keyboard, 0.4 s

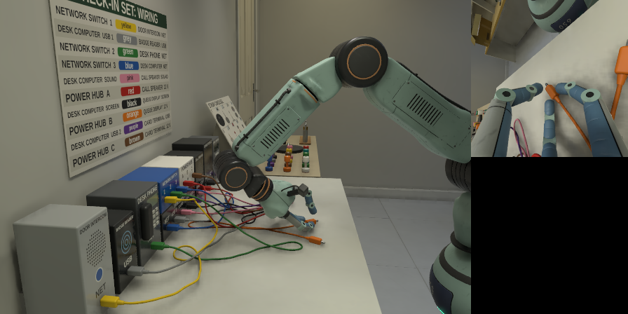R 174 360 891, 74 59 33, -54 81 -24, 25, tips 0 -21 146, 18 10 146, -18 11 146. Base. Camera 381, 0 22 98, 100 1 0

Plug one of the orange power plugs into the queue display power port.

> d1 f7 x14 thumb 0 5 0 index -5 -3 0 middle 4 -2 0
